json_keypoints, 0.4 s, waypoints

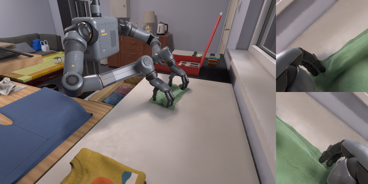R 538 -182 777, 0 0 -100, 99 -16 0, 73, tips 17 3 124, 28 90 125, 6 94 124, -16 90 121. L 585 39 776, 1 -2 -100, -98 18 -1, 66, tips 17 -5 123, 27 -85 125, 6 -90 124, -16 -84 121. Base. Camera 673 -876 1199, -33 82 -47, 93 37 0
{"right": {"points": [538.5, -181.8, 896.8, 492.5, -174.1, 776.9, 583.9, -188.9, 776.7], "thumb": [16.9, 3.0, 123.8], "index": [27.5, 90.1, 124.6], "middle": [5.6, 94.1, 124.1], "ring": [-16.5, 90.4, 121.3]}, "left": {"points": [584.4, 41.5, 896.2, 543.0, 47.1, 775.7, 627.9, 31.8, 776.7], "thumb": [17.0, -4.7, 123.0], "index": [27.1, -85.3, 125.0], "middle": [5.6, -89.7, 123.9], "ring": [-15.9, -84.2, 120.9]}, "base": [0.0, 0.0, 0.000]}

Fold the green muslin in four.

{"right": {"points": [536.1, -181.4, 895.1, 485.9, -173.0, 775.5, 584.5, -188.9, 774.8], "thumb": [17.0, -0.7, 123.8], "index": [27.6, 93.9, 124.6], "middle": [5.6, 97.9, 125.3], "ring": [-16.5, 94.1, 121.3]}, "left": {"points": [578.9, 42.3, 894.9, 531.7, 48.9, 774.4, 627.5, 31.6, 775.3], "thumb": [17.0, 0.8, 123.0], "index": [27.1, -90.2, 124.9], "middle": [5.6, -95.4, 123.9], "ring": [-16.0, -89.3, 120.9]}, "base": [-0.2, 0.0, 0.000]}
